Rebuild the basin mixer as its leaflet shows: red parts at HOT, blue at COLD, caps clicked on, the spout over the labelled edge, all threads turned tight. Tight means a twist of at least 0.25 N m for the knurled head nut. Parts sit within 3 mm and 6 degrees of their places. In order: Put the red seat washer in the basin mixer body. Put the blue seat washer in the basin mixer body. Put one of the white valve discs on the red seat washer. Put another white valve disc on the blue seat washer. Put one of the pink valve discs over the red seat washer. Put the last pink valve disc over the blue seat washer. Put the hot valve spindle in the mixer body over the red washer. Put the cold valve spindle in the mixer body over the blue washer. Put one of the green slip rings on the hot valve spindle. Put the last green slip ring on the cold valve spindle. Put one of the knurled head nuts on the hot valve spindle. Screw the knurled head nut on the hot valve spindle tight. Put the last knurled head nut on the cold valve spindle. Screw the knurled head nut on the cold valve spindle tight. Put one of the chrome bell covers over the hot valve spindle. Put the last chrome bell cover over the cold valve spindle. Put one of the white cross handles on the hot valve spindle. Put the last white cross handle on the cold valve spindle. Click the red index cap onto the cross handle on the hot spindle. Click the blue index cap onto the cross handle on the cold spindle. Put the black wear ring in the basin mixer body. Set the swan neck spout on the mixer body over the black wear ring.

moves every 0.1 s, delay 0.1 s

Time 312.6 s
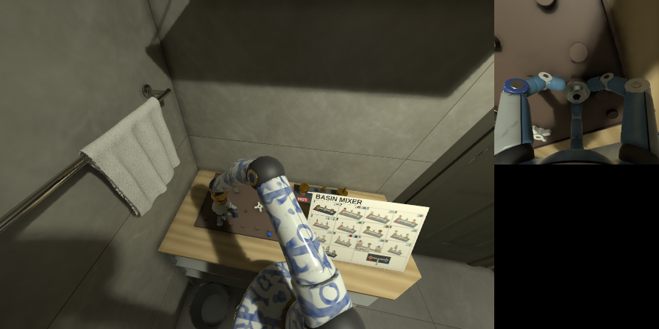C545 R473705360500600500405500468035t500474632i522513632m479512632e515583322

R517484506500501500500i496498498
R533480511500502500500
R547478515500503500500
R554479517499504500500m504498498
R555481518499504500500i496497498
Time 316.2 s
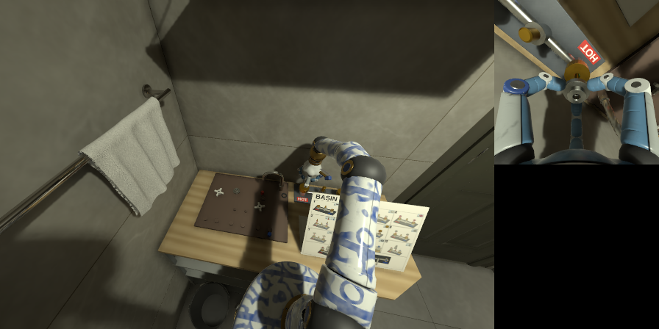C545 R583682395500600500400500492035t500474632i522512632m479512632e575584322

R501517500
R501518500
R501516500
R501511500
R500507499
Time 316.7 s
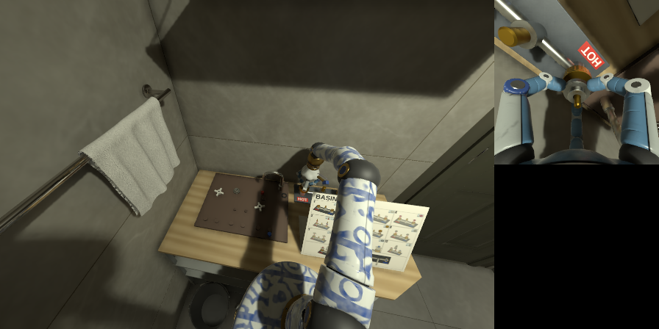C545 R583690395500600500400500492034t500474632i522513632m479512632e576589324

R500504500
hold
R501500500
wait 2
Rt500501500i498499499m502498499
Rt500499500i500499500m501500500
Ri501500500m499500500
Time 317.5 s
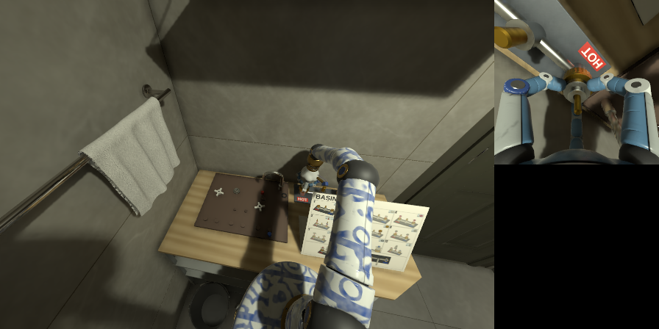C545 R583691395500600500400500492035t500474632i522513632m479512632e576589324

Rt500498500i501501500m499501500
Rt500498500i502501500m498501500
Rt500497500i502501500m498501500
hold
Rm498501500
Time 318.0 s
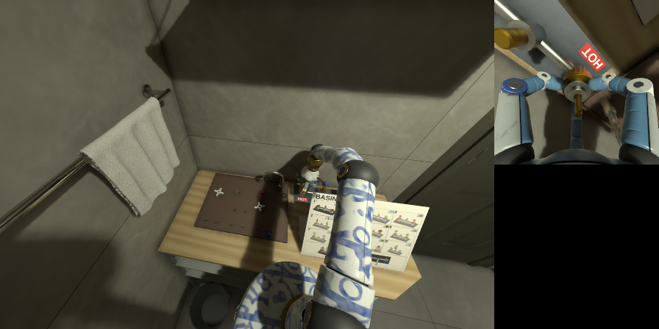C545 R584691395500600500400500492041t500471632i525514633m476514633e576589324

Ri501501500
hold
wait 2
R500491500t500498500i502501500m498501500
R500481500
R500469499
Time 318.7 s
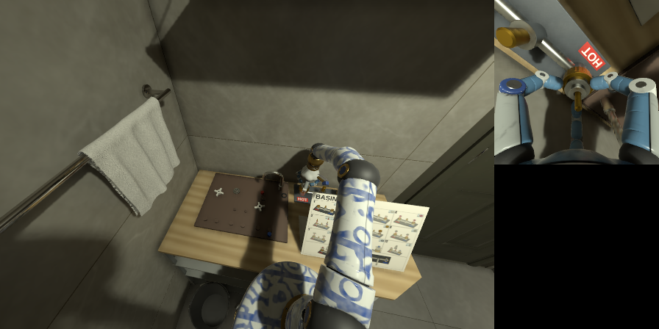C545 R583689395500600500400500492046t500469632i526515633m474515633e575588324

R498461499
R487461497
R473466495
R457475494
R446483493
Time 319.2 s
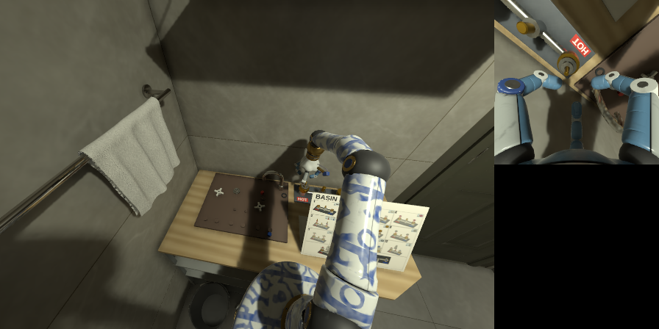C545 R576670394500600501400500492048t500468632i527516633m473516633e572577319

R440491494499501500500
R439497496499502500500
R439503498499503500500
R439508499500504500500
R440513500500505500500
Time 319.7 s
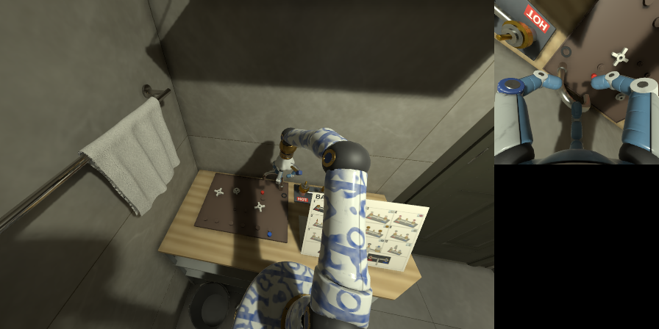C545 R541669392500600500400500497048t500468632i527516633m473516633e554570320

R441516502500505500500
R443519505500506501500
R444523506500507501500
R446527507500508500500
R447530508501508500500
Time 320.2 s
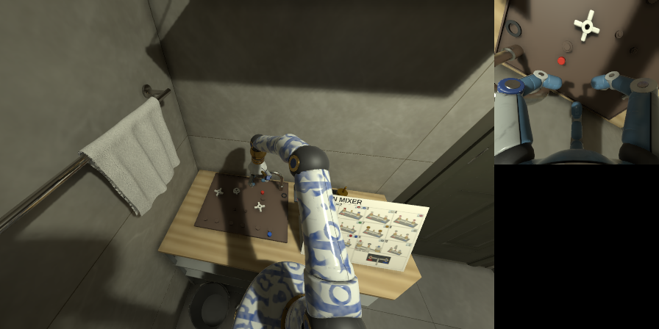C545 R510680395500600499400501509048t500468632i527516633m473516633e536582327

R450534509501508500500
R455536510501509500500
R466533509501508501500
R478527506501505501500
R489518503
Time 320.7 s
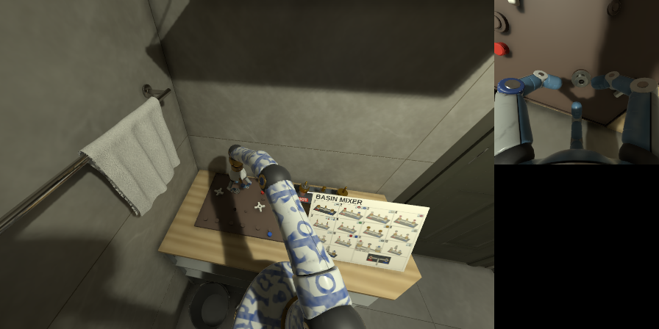C545 R489697399500600499402500522048t500468632i527516633m473516633e521604331

R496510502501501500500
hold
R501501500
hold
hold
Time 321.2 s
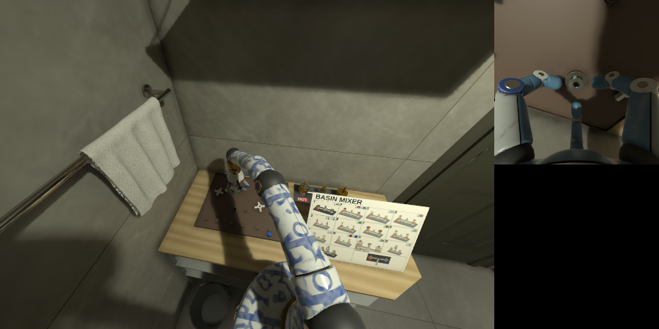C545 R488700400500600500403500523048t500468632i527516633m473516633e520606331

hold
R500507501
R500514501
R500516501500500501500
R500513501
R501509501
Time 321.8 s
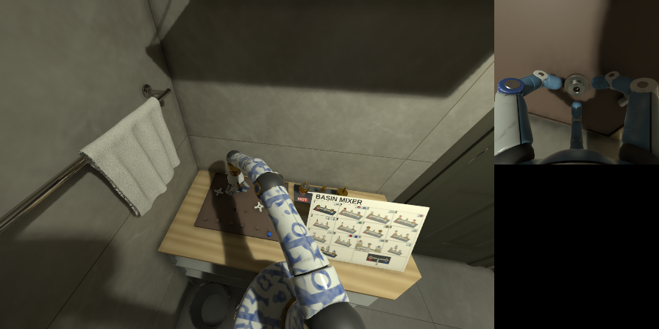C545 R488704400500600500403500523048t500468632i527516633m473516633e520610332

R500506500
R500503500
R500501500
R500501500
hold
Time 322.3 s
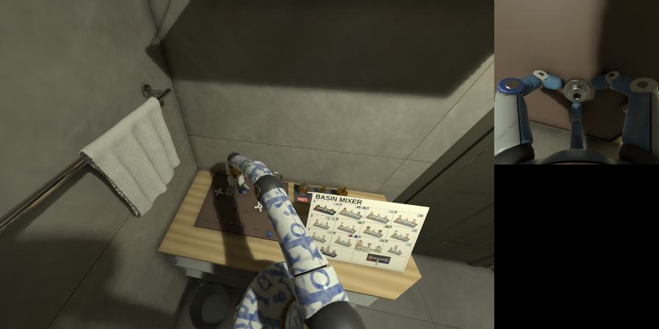C545 R488707400499600500403499523048t500468632i527516632m473516632e519613332

Rm499500500
Rm499501500
Rt500502500i498499500m502499500
Rt500504500i496498500m504498500
hold
Ri496498500m504498500
Rt500505500i496498500m504498500
Rt500505500i496497500m504498500
R500501500i496497500m504498500
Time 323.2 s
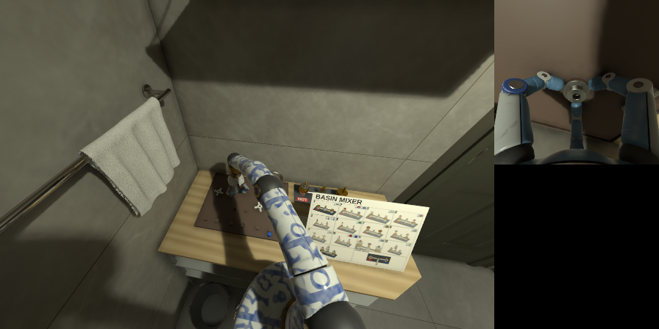C545 R488707400499600500403499523036t500474632i523513633m478513632e519613332

Rt500500499i498499499m501499499
Rt500502498i496497497m504497497
R501501500i495497497
R501500500i496498498m504498498
Rm503498499
hold
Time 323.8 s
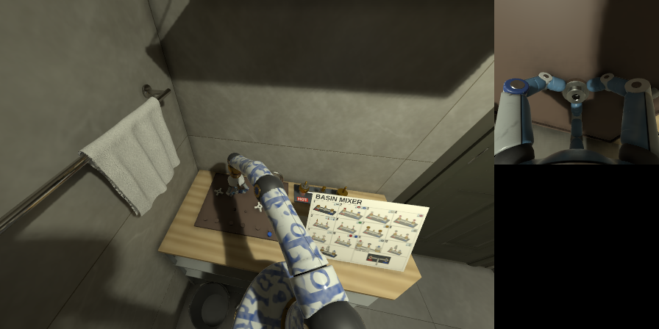C545 R488708400500600500403499523034t500474632i522513632m479512632e519613332

hold
R500498500
R500495500
R500491500
R501489499
R506485496
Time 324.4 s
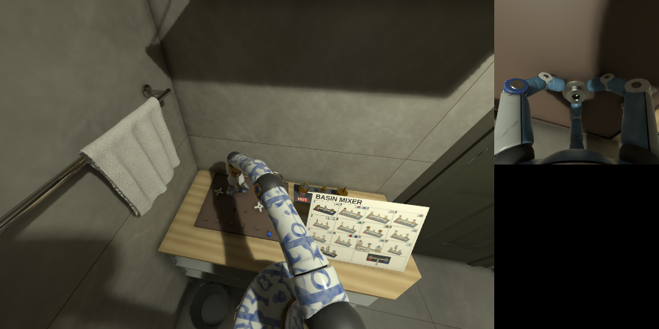C545 R488705400499600500403499523034t500474632i522513632m479512632e520610332

R512481493
R525474488
R538469483
R547468481
R550471482
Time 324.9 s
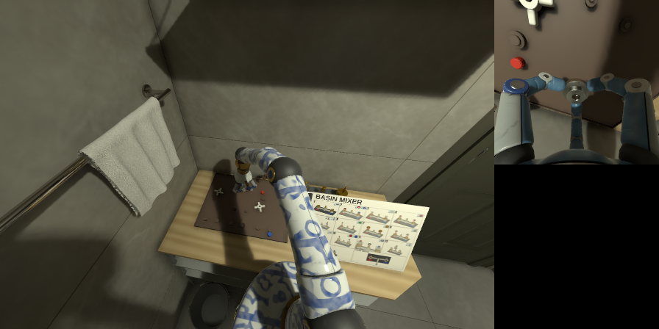C545 R504691393499600501403499523034t500474632i522513632m479512632e532586329

R552475484
R554477486
R556479488
R556481490
R557484492
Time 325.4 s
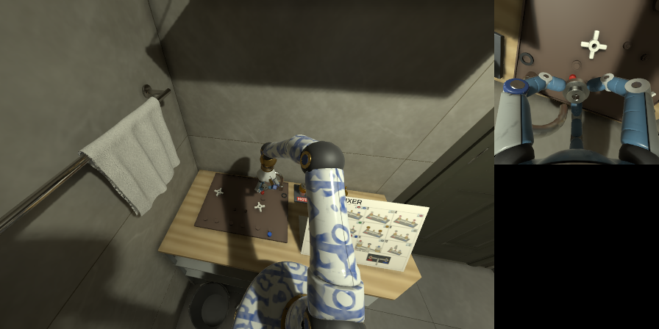C545 R532679385499600501403499523034t500474632i522513632m479512632e549570321

R557485494
R558487495499500499500
R559488496i497497499
R559490497
R559491498
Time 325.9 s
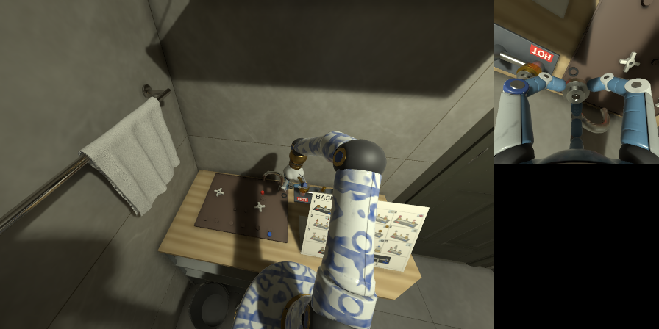C545 R560673383500600500403500523034t500474632i522513632m479512632e561566315

R559493500
R559495501
R560496502
R560497503
R560499504
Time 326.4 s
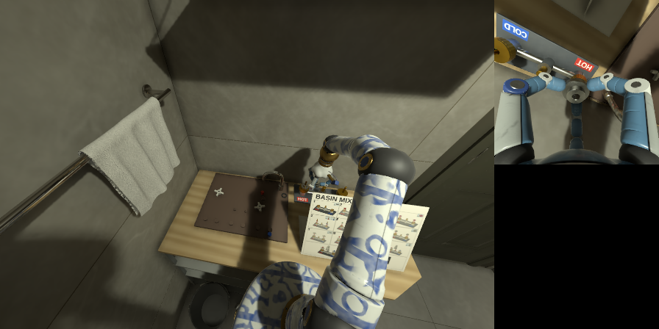C545 R595670382500600499403500523034t500474632i522512632m479512632e579571312

R559501504
R559503505
R557505505
R549507504
R538509504
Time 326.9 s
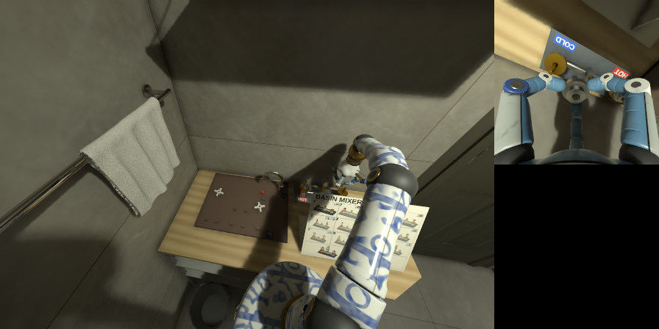C545 R623672384500600499403500523034t500474632i522512632m479512632e589583314

R524508503
R512507502
R505504501
R502502501
R500501500
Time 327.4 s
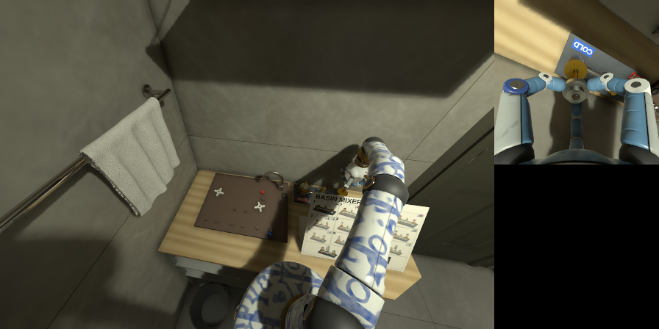C545 R632675385500600499403500523034t500474632i522512632m479512632e593595316

hold
hold
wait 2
R500504500500500501500
R500509500500500502500
R500510500500500502500
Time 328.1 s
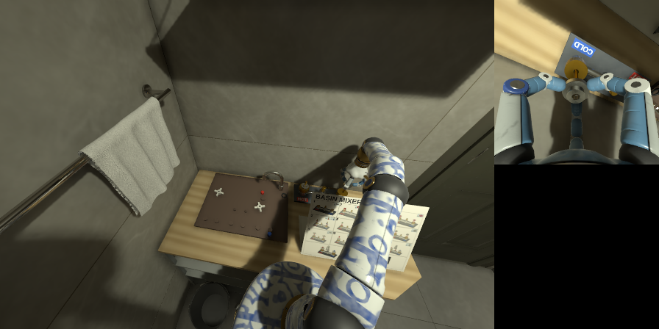C545 R632677385500600499403500523034t500474632i522512632m479512632e593597316

R500508500
R500507500
R500508500
R500510500
R500512500
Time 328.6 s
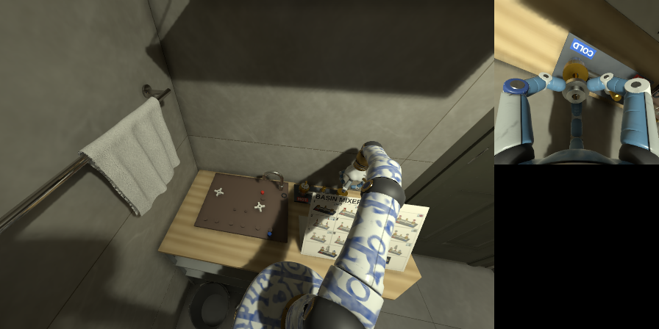C545 R632681385498600499403498523034t500474632i522512632m479512632e594599317

R500516500
R500519500t500502500i496497498m503497498
R500516500
R500511500
R500507500
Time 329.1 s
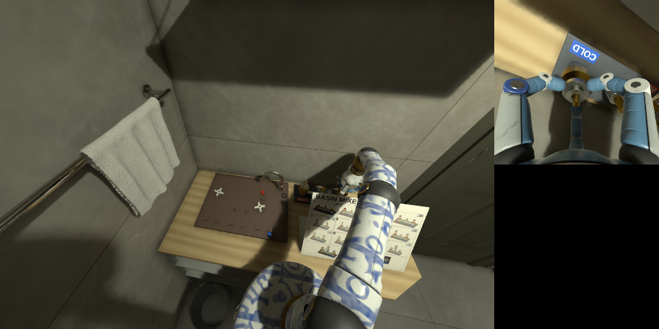C545 R632690385498600499403498523034t500473633i522512632m479511632e594605318

hold
R500501500
hold
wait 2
Rt500501499i498499499m502499499
Rt500500499i499500500m501500500
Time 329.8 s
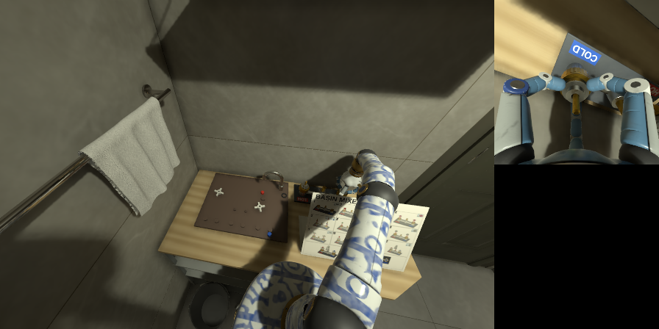C545 R632691385498600499403498523034t500473633i522512632m479511632e594605318

Rt500499500i501500500m499500500
Rt500498500i502501500m498501500
Rt500498501i502501500m498501500
Rt500497500i503501500m497502500
Rt500498500i502501500
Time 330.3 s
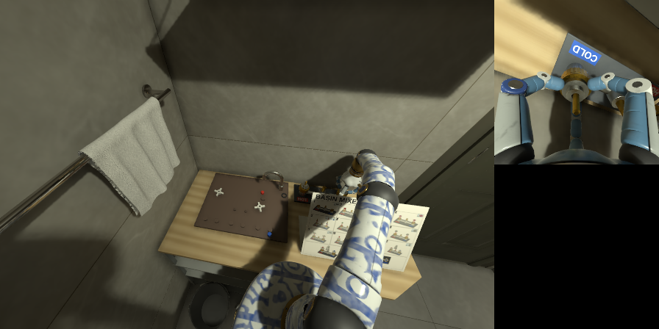C545 R632691385498600499403498523039t500471633i524513633m477513632e594605318

hold
Ri501501500m499501500
hold
Rt500501500
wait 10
R501492500
R501483500
